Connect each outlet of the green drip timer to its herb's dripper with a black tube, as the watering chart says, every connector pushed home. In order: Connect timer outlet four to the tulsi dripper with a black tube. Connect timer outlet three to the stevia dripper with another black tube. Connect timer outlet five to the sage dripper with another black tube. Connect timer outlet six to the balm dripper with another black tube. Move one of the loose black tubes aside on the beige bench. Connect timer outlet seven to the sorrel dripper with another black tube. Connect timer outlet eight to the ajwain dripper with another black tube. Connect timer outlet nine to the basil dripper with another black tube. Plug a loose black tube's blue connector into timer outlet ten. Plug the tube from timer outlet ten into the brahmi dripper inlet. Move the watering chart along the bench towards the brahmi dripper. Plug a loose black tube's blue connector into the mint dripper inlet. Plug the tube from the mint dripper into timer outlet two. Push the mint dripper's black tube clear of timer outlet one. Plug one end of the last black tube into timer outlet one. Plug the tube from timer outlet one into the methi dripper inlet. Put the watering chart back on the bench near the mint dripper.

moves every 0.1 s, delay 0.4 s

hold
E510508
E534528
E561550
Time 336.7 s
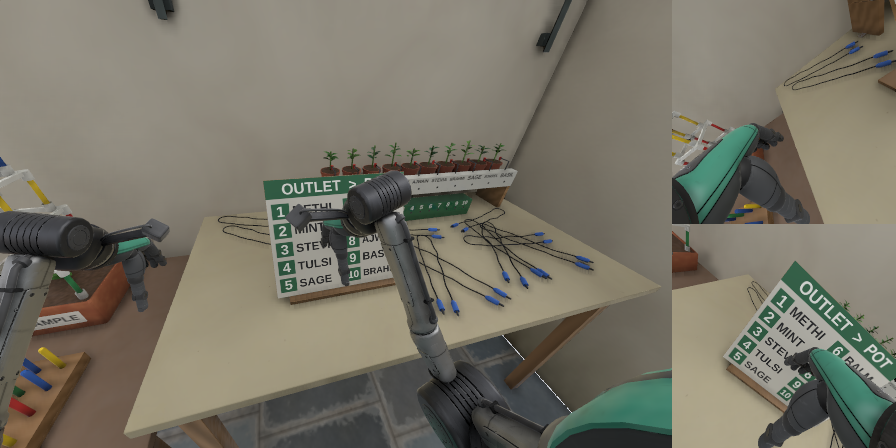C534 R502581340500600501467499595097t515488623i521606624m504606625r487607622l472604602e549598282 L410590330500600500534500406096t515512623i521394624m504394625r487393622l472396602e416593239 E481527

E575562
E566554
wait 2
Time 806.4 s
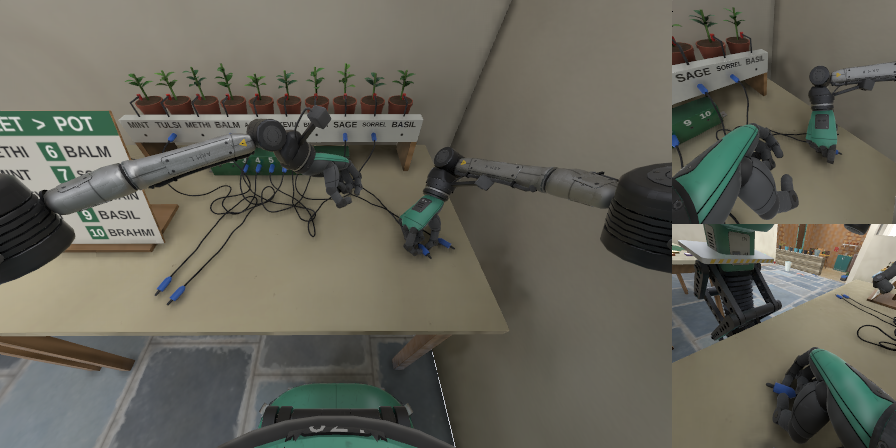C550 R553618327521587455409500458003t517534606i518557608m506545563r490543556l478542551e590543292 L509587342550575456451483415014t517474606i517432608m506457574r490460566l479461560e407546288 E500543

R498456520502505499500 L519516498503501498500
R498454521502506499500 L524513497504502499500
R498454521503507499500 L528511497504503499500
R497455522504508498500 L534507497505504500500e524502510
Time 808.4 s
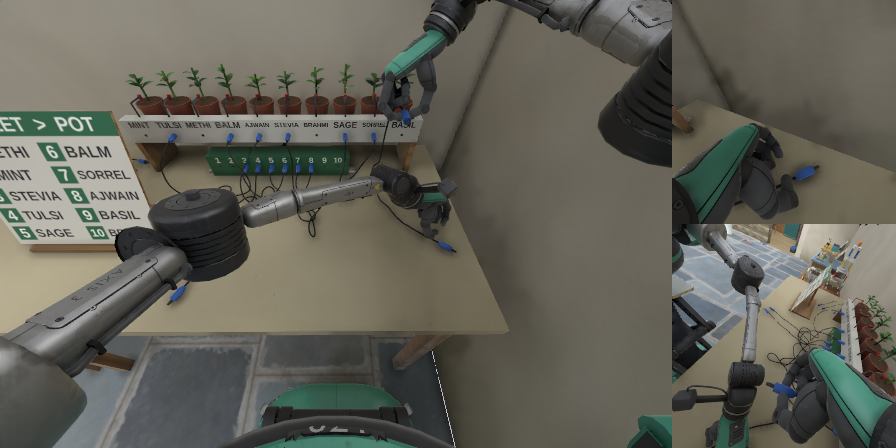C550 R532553358514594469401513495003t518534606i518557608m506545563r490543556l478542551e570514298 L563611340536587466432500427014t517474606i517432608m506457574r490460566l479461560e458556295 E500543

hold
hold
hold
hold
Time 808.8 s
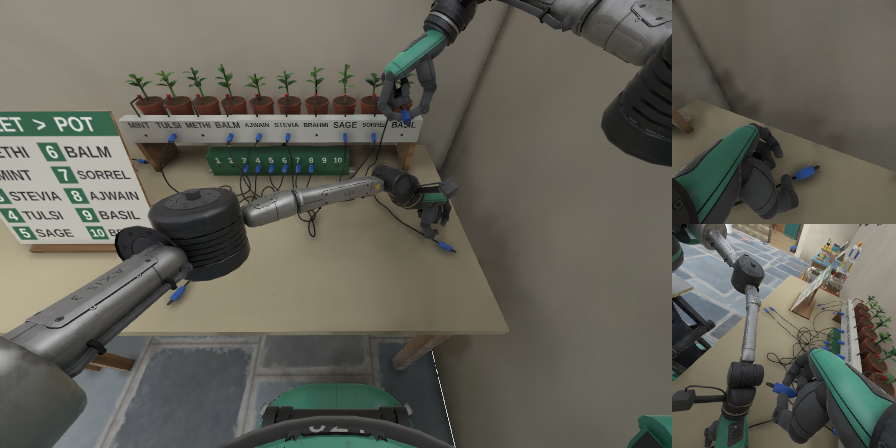C550 R532553358514594470401513495003t518534606i518557608m506545563r490543556l478542551e571514298 L563611340536587466432500427014t517474606i517432608m506457574r490460566l479461560e458556295 E500543

hold
hold
hold
L505506494500498500500
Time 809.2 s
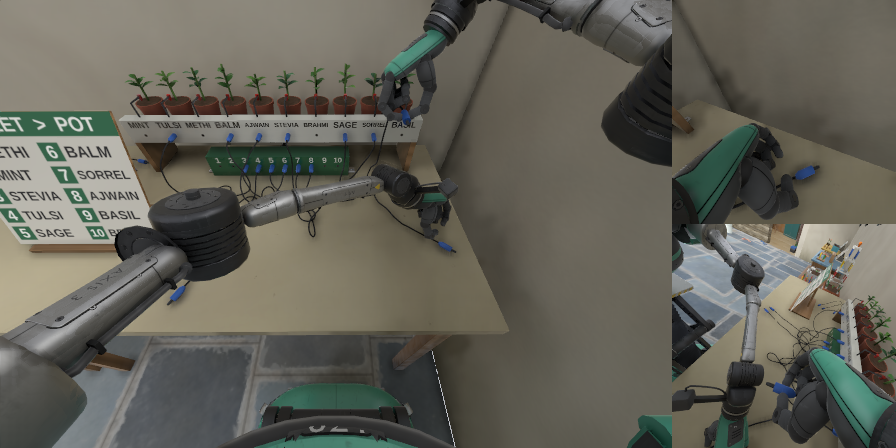C550 R532553358514594470401513495003t518534606i518557608m506545563r490543556l478542551e571514298 L563611340536587466432500427014t517474606i517432608m506457574r490460566l479461560e458556295 E500543

L510513488500497499500
L512516484500497499500
R500499499 L511516485500497500500
L506514491500498500500
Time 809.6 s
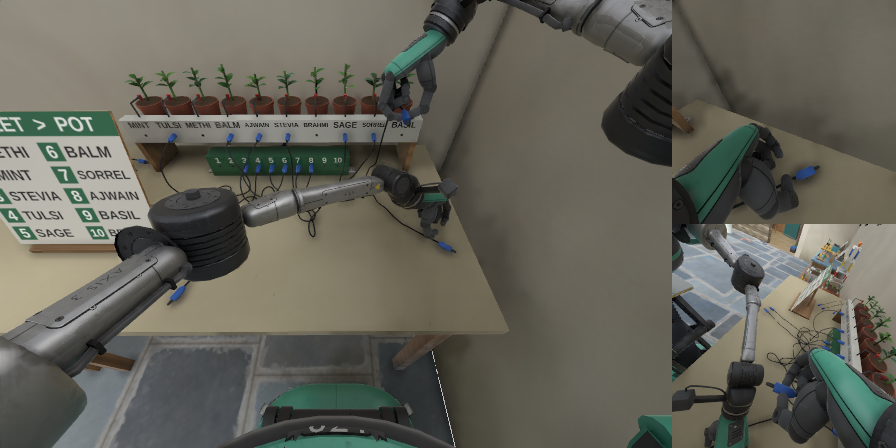C550 R532553358514594470401513495003t518534606i518557608m506545563r490543556l478542551e571514298 L563611340536587466432500427014t517474606i517432608m506457574r490460566l479461560e458556295 E500543

L502513497
L500511500
L500507499
L500503500
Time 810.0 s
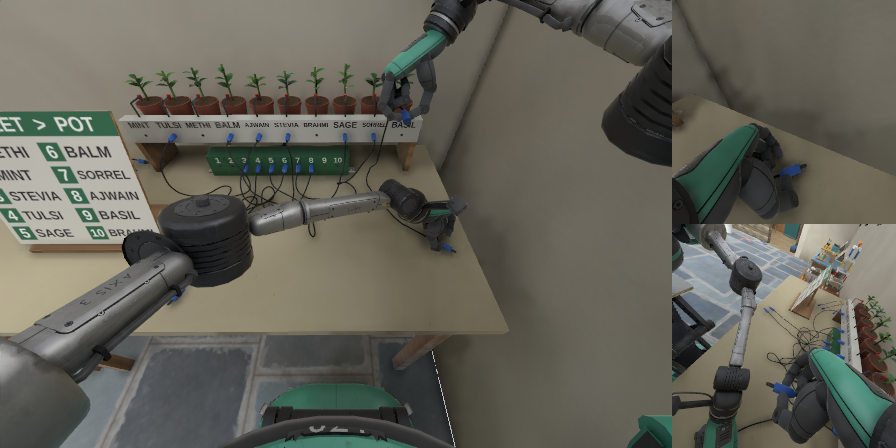C550 R532553358514594470401513495003t518534606i518557608m506545563r490543556l478542551e571514298 L568617335538587468435500424014t517474606i517432608m506457574r490460566l479461560e460558294 E500543

hold
hold
Lt500500501
hold
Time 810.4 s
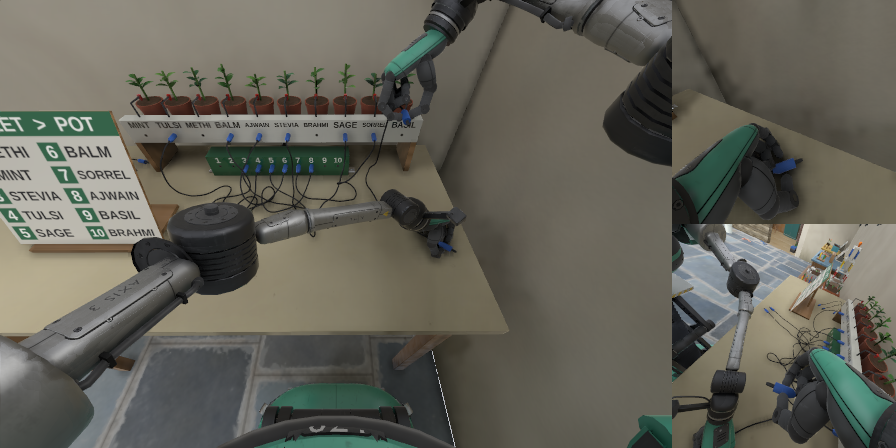C550 R532553358514594470401513495003t518534606i518557608m506545563r490543556l478542551e571514298 L569621334539586468436500423014t517474606i517432607m506457574r490460566l479461560e461560292 E500543

Li500500501
hold
hold
Lt499500501
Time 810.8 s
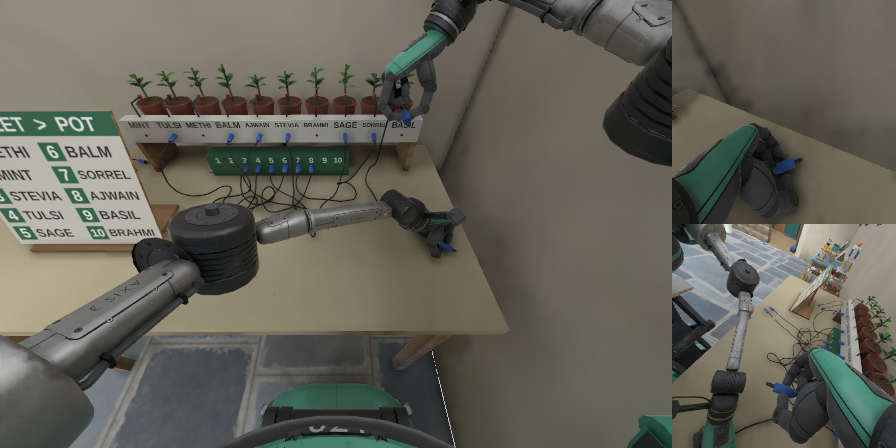C550 R532553358514594470401513495003t518534606i518557608m506545563r490543556l478542551e571514298 L569621334539586468436500423014t517474606i517433607m506457574r490460566l479461560e461560293 E500543

hold
Li500499500
hold
hold
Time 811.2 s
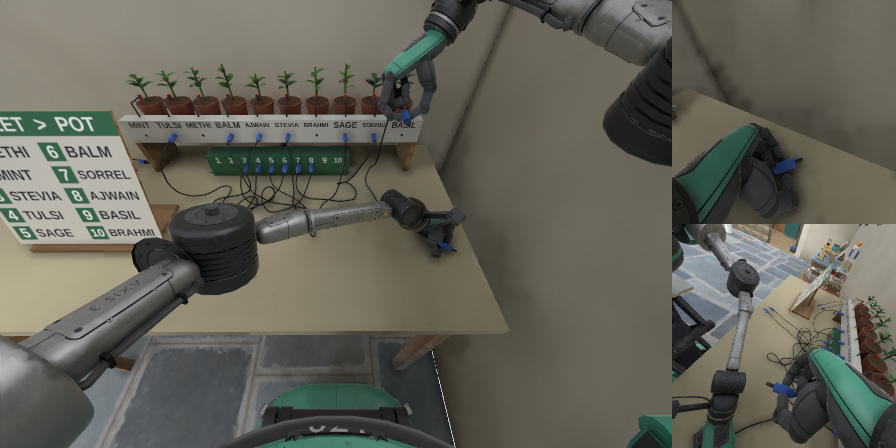C550 R532553358514594470401513495003t518534606i518557608m506545563r490543556l478542551e571514298 L569621334539586468436500423014t518474606i517433608m506457574r490460566l479461560e461560293 E500543

hold
Lt499501501i499499501
hold
hold
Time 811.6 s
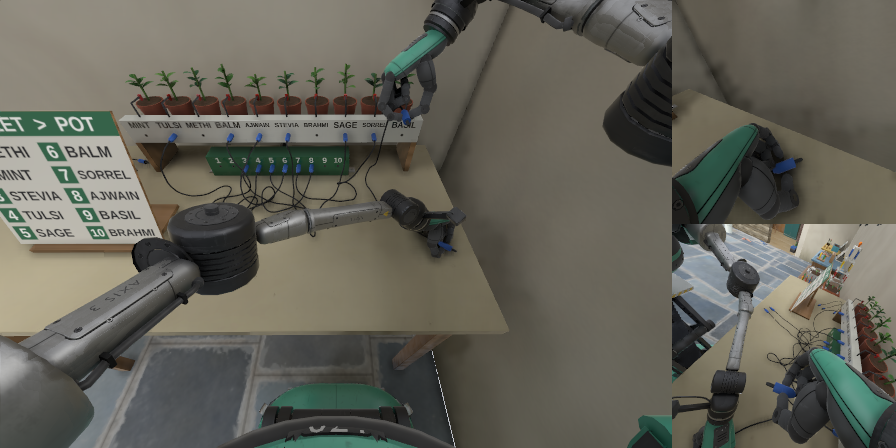C550 R532553358514594470401513495003t518534606i518557608m506545563r490543556l478542551e571514298 L569621334539586468436500423014t518473606i517432608m506457574r490460566l479461560e461560293 E500543

Lt499501501
hold
hold
hold
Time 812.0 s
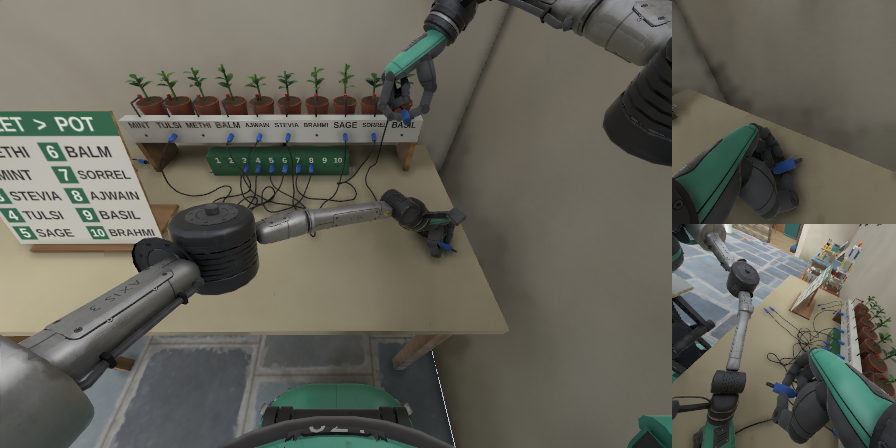C550 R532553358514594470401513495003t518534606i518557608m506545563r490543556l478542551e571514298 L569621334539586468436500423014t517474606i517432608m506457574r490460566l479461560e461560293 E500543

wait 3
Lt499498500i500503500
Lt500495500i501505500
hold
Li501505500
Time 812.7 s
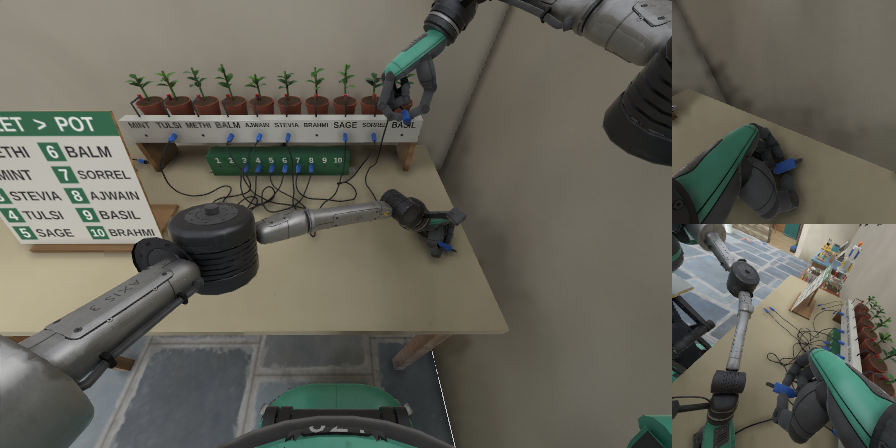C550 R532553358514594470401513495003t518534606i518557608m506545563r490543556l478542551e571514298 L569621334539586468436500423014t517474606i517432608m506457574r490460566l479461560e461560293 E500543

Li500505500
Li500505500
Lt499498500i500505500
Lt500497500i501505500
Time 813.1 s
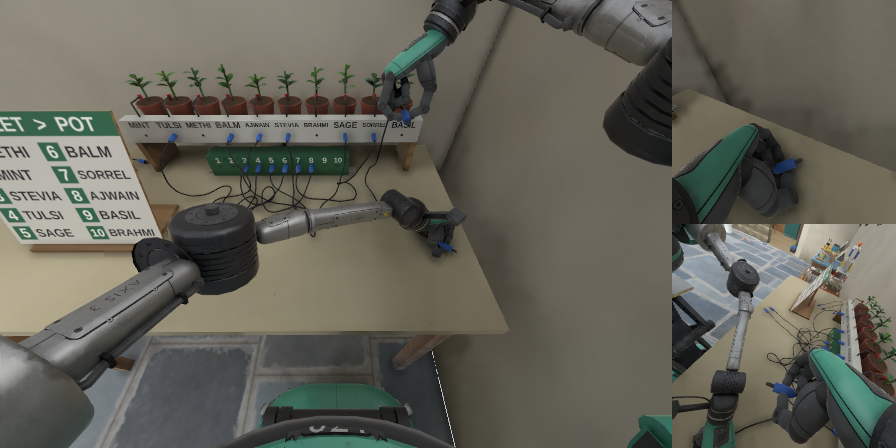C550 R532553358514594470401513495003t518534606i518557608m506545563r490543556l478542551e571514298 L569621334539586468436500423009t518471606i518436608m506457574r490460566l479461560e461560293 E500543

Lt499496500i500502500
Lt500496498i501504498m500500499r500500499l500500499
Lt500491496i501509495m500500497r500500497l500500498
Lt501487494i502513493l500500497
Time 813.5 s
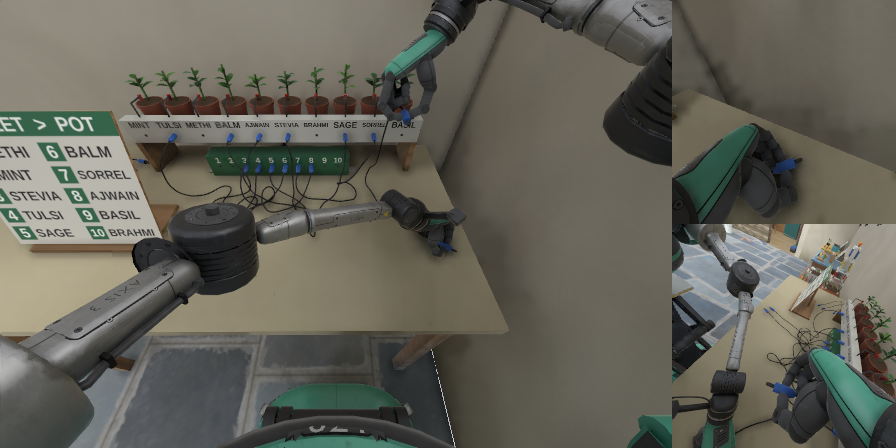C550 R532553358514594470401513495003t518534606i518557608m506545563r490543556l478542551e571514298 L569621334539586468436501423005t518469606i518441608m506457574r490460566l479461560e461560293 E500543

Lm500500497r500500497
Lm500500497r500500497l501499497
Lt501488494m500500497r500500497
Lm500500497r500500497l501499498
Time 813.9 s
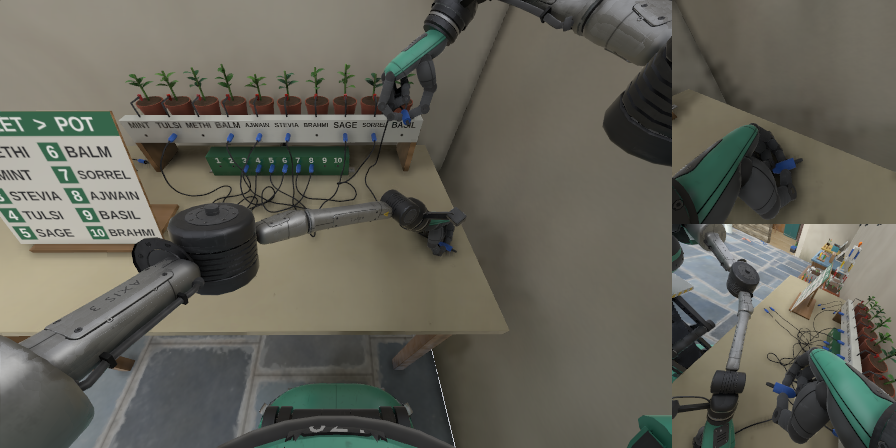C550 R532553358514594470401513495003t518534606i518557608m506545563r490543556l478542551e571514298 L569621334539586468436501423002t518467606i518443607m506457573r490460565l479461559e461560292 E500543

Lt501487494m500500497r500500497l500500498
hold
L499501500m500500497r500499497l500500498
hold
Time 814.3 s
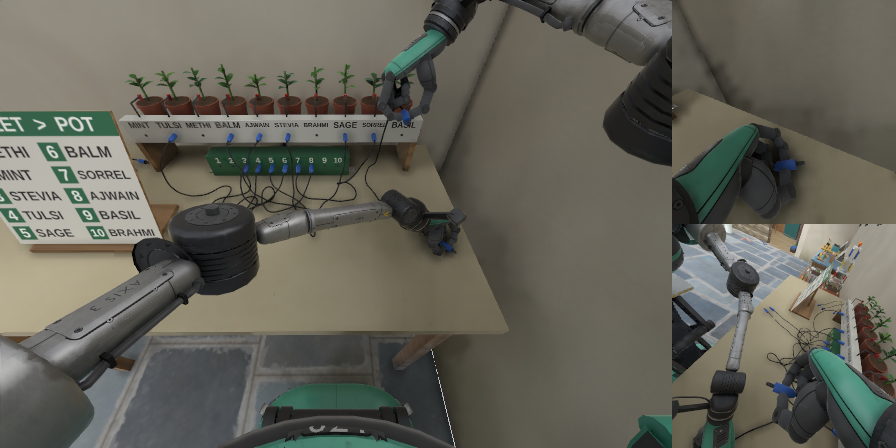C550 R532553358514594470401513495003t518534606i518557608m506545563r490543556l478542551e571514298 L569621334539586468436500423001t518466606i524444608m506457569r490460561l479460555e461560293 E500543

hold
L499500501m500499498r499499499l500499499
L499496501
L499490501
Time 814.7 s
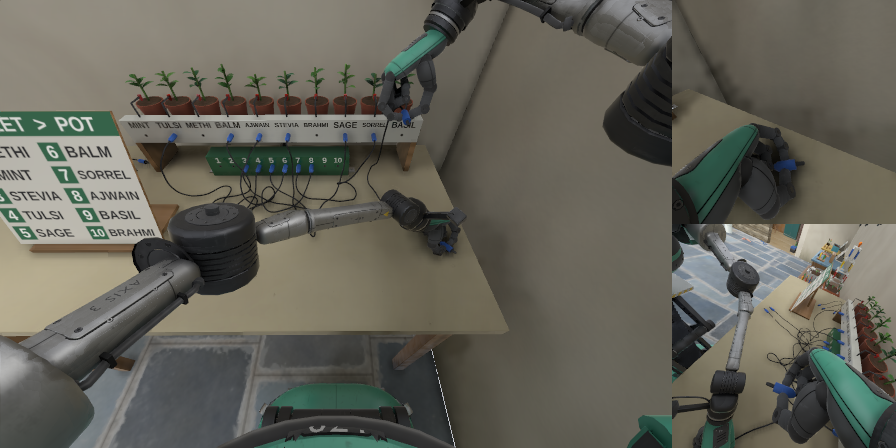C550 R532553358514594470401513495003t518534606i518557608m506545563r490543556l478542551e571514298 L569621334539586468436500423001t517466606i524444608m506457566r491460558l479460553e461560293 E500543

R500499501 L499484500t502491496i496508496m500499499r500499499l500499499
R501498502502500498500 L497479499499500501500t502495497i495505497
R503496504505499496500 L494475500499500502500i497506497r500498499
R505494505506498494500 L491471501498500502500t502494497i500508496
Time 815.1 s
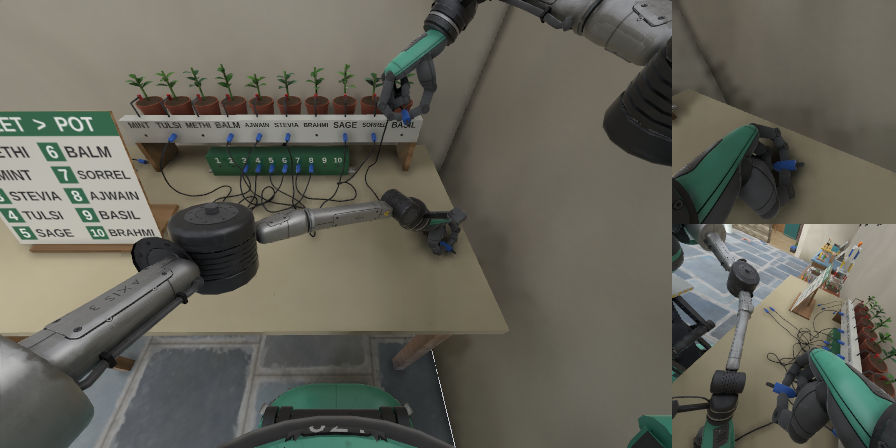C550 R532553358514594470401513495003t518534606i518557608m506545563r490543556l478542551e571514298 L569621334539586468436500423001t516466606i524444608m506456563r490459557l479459552e461559293 E500543

R505493506507497493500 L489468501497500503500t501492496i502510495
R505492508508495492500 L485463501497499504500t501491495i502511494
R507491509509493491500 L481458500497498504500t501489494
R508489509508491490500 L476456501496496504500t501488494i503512493
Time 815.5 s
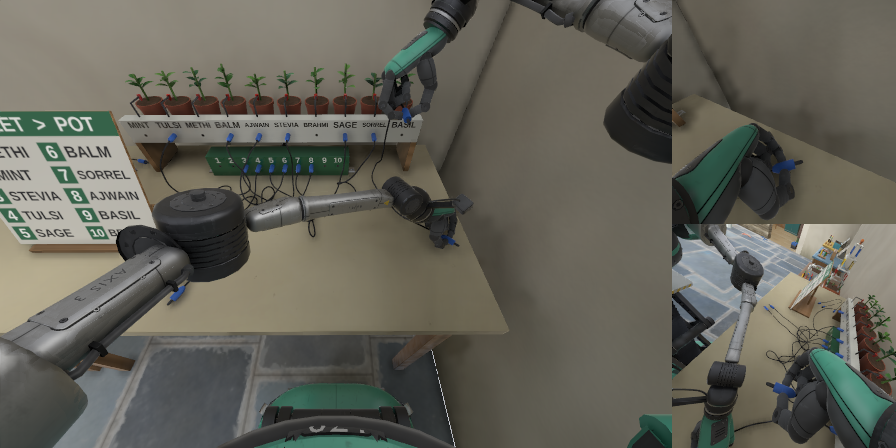C550 R533552359517595473401516495003t518534606i518557608m506545563r490543556l478542551e571513298 L567612334538587467436499423002t517466607i518443608m506455563r490457556l478458551e458555295 E500543

R507489508508490489500 L473456501495495504500t501487493i503513492
R506489508508488489500t501506497i501493496 L470457501494494504500
R507489508507486489500t501505497 L468459500494493504500
R507488508506485489500 L467461500494492504500i503513492
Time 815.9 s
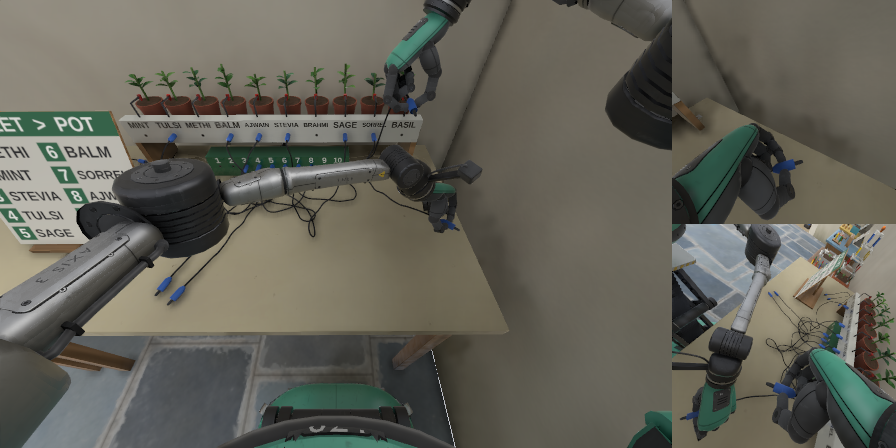C550 R536549363528595485404527491003t518534606i518557608m506545563r490543556l478542551e567509297 L561597334534587465438493422002t517466606i518443608m506455562r490457556l478458551e451546299 E500543

R507488507506485490500t501506497 L466463501493491504500
R507488506506485490500 L464464501493490503500
R507488506505484490500t500505498i501494497 L464466500493489503500t501488494
R507489505505484491500 L462467500493488502500
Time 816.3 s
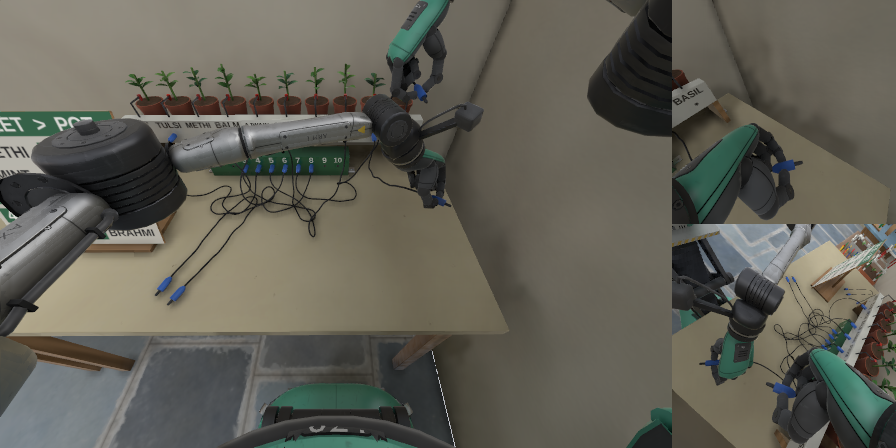C550 R540544367543590501412543479003t518534606i518557608m506545563r490543556l478542551e560507297 L549580334533586462446484417002t516466606i518444608m506455562r490457556l478458551e440536300 E500543

R506488504505484491500 L461468501493488502500
R507488504504484491500t501506497i501493496 L460468501494487502500e471482489
R507488503504484492500t501505497 L459468500494487501500e470483487
R507488503504484493500t501505498 L458468500493486500500e470484485
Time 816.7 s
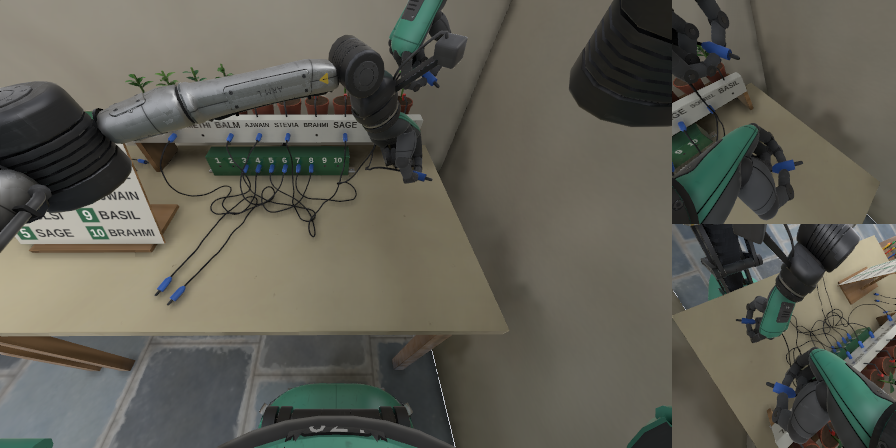C550 R543539371553582519426556464003t518534606i518557608m506545563r490543556l478542551e554504297 L534565334536584459460475412002t515466606i519444608m506455562r490457556l478458551e428528299 E500543

R508487502504484493500t501506497 L457469500493486500500e471489484
R508487502503485493500t501505498 L457469500494485500500t501488493i503514491e473489483
R508487501503485493500t501506497 L457470500494485500500
R507488501503486493500t500505498 L457470500494485499500
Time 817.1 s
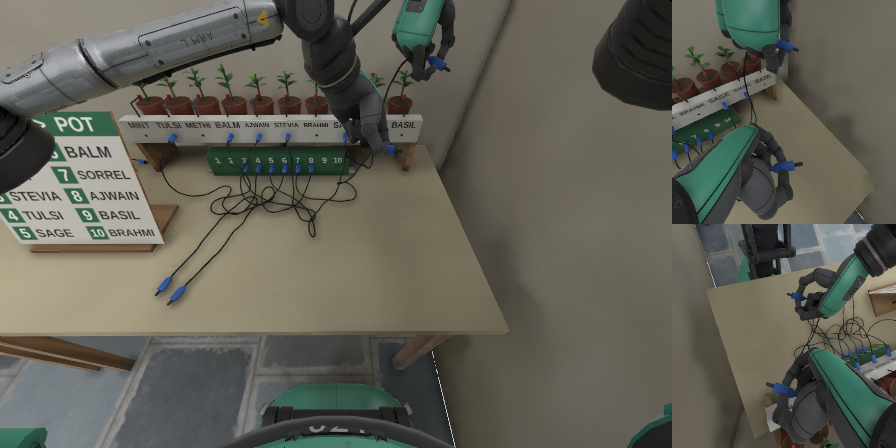C550 R546534374556574537443567452003t518534606i518557608m506545563r490543556l478542551e557500295 L518551334542581460477466409002t515466606i519444608m506455562r490457556l478458551e416521294 E500543

R508488500502487493500 L457470500495485499500
R508488500502487494500e509489493 L457468500496485498500
R508487499501488494500e508489491 L458468500496485498500t505487493i502512493
R509487498501490494500 L458467499497485498500
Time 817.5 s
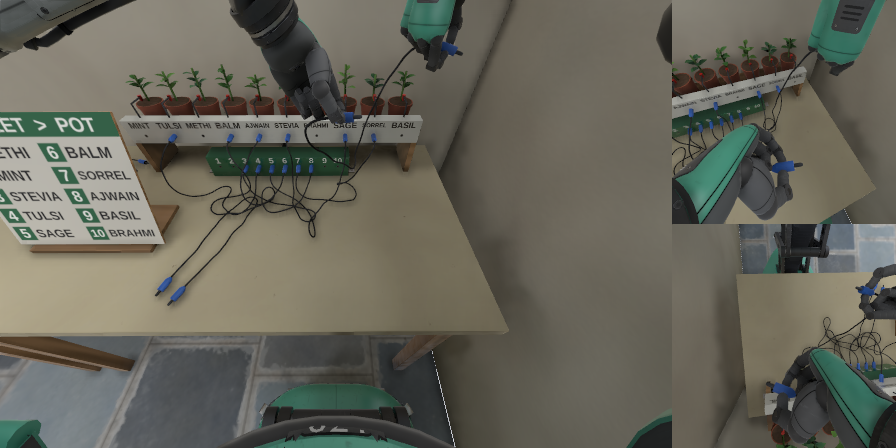C550 R549528376553566553462574444003t518534606i518557608m506545563r490543556l478542551e562496293 L500539334551578463497459409002t514466606i519444608m506455562r490457556l478458551e404517287 E500543

R508488498500491494500 L459467499497485498500
R509488498499491494500 L460466500498486498500
R509489497499492493500 L461465500499486498500
R509489496498495493500 L463465499499487498500e492489485
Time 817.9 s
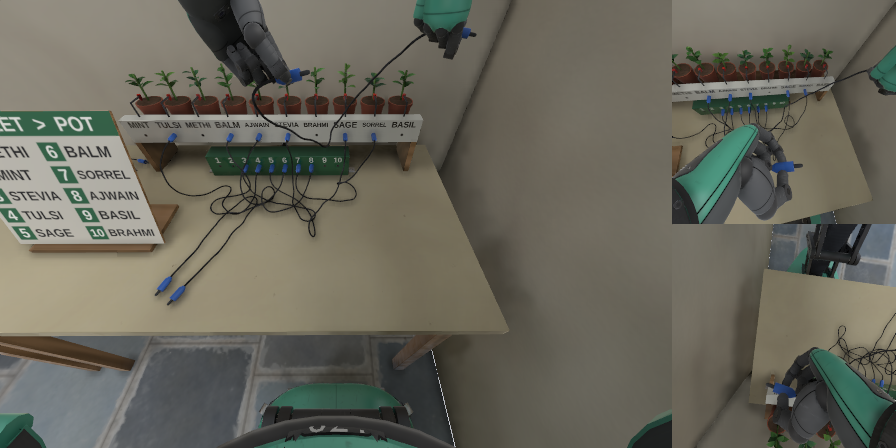C550 R553523376547560564480578441003t517534606i518557608m506545563r490543556l478542551e566491289 L483525334561574471516453413001t513466606i519444608m506455562r490457556l478458551e395514279 E500543

R508490496497496493500 L467467499500488498500
R507491497498497494500 L475473499500491499500t504489494i500511494
R505495498499499496500 L485482499500494500500t504490495i500510495
R503498499499500498500 L494492500t503491496i500509496
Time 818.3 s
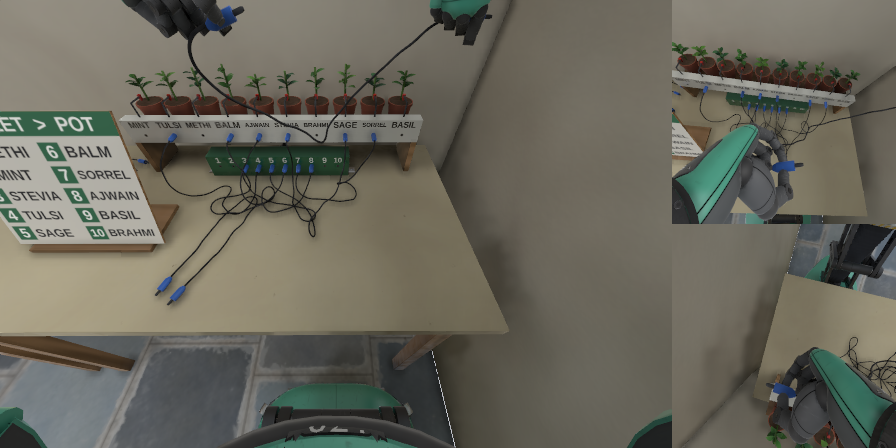C550 R556518376544557570496579439003t517534606i518557608m506545563r490543556l478542551e569488287 L466511334568571483532450419002t515466606i520444608m506455562r490457556l478458551e389511271 E500543

L498497501t502494497i501507497
hold
Lt501494497
hold
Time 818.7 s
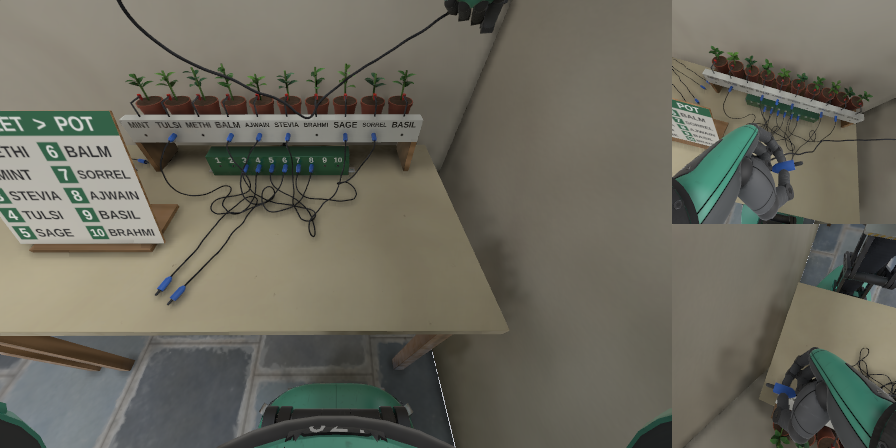C550 R559514374546555570505577436003t517534606i518557608m506545563r490543556l478542551e569487286 L455500334572569493542449425002t516466607i518444608m506455562r490457556l478458551e388507268 E500543

hold
hold
B501500500
B506499500
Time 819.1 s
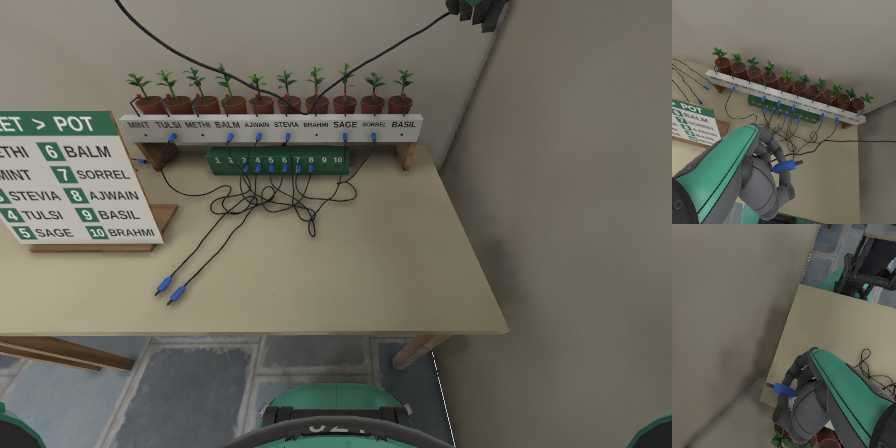C550 R559514374546555570505577436003t517534606i518557608m506545563r490543556l478542551e568487286 L454499334571570493542449425002t517466607i518443609m506455562r490457556l478458551e388507268 E500543

B515499500
L501501502500500500500 B524499500
B529499500
Lt500494497i502508495 B531498500
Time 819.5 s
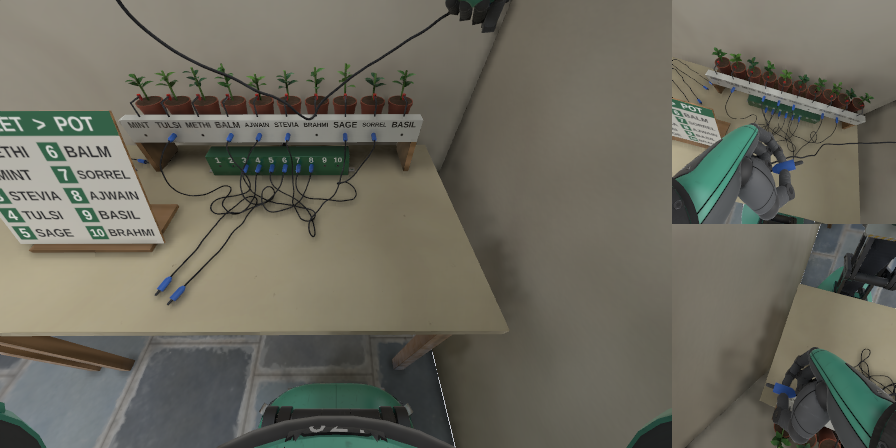C550 R559514374546555570505577436003t517534606i518557608m506545563r490543556l478542551e568487286 L454499334571570493542449425002t516466607i518443609m506455562r490457556l478458551e388507268 E500543

Rt502505498i501494497 B530498500
B525499500
B518499500
B510499500
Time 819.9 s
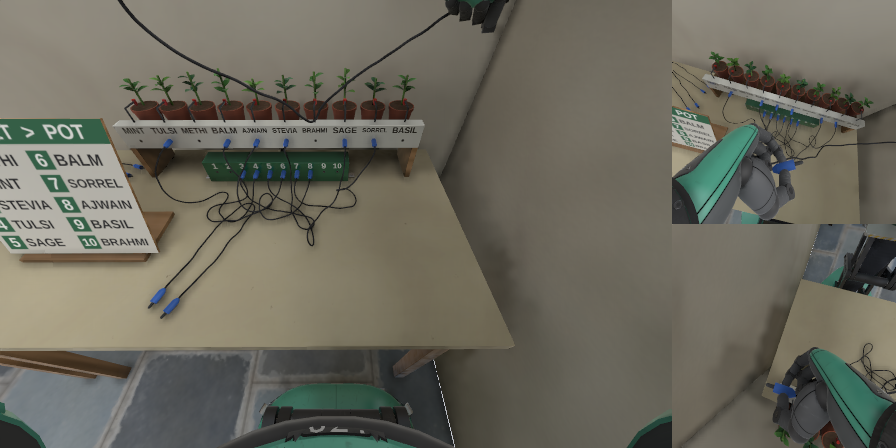C550 R559514374546555570505577436003t517534606i518557608m506545563r490543556l478542551e568487286 L455499334571570493542450425002t516466607i518443609m506455562r490457556l478458551e388507268 E500543

hold
hold
hold
hold
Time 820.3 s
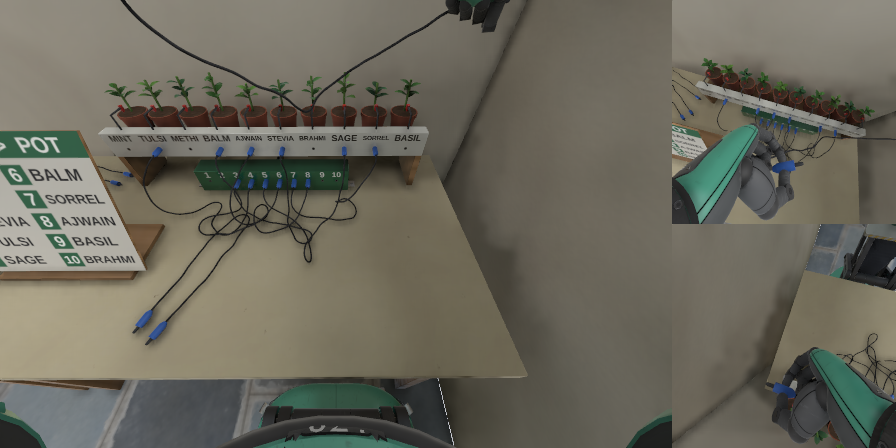C550 R559514374546555569505576436003t518534606i518557608m506545563r490543556l478542551e568487285 L455499334571570493542449425002t515466607i519444608m506455562r490457556l478458551e388507267 E500543

hold
hold
hold
R500501499 L500501499e500505502
